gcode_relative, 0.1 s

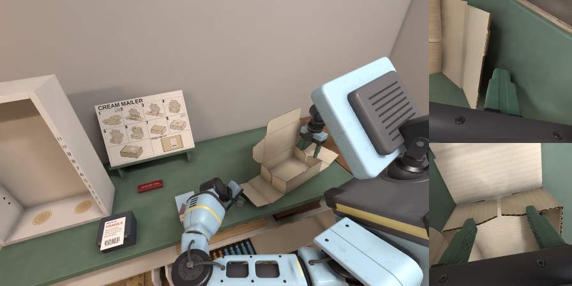R 534 -184 85, -2 9 -100, -100 -8 1, 67. L 501 234 21, 4 -64 -77, -3 76 -64, 0. Base. Camera 8 561 753, 74 -34 -58, -47 -88 -8

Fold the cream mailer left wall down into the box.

T1 G91 G1 X0.0 Y0.0 Z0.0 A0.0 B0.0 C0.0 S68.4
T2 G91 G1 X0.0 Y0.0 Z0.0 A0.0 B0.0 C0.0 S0.4
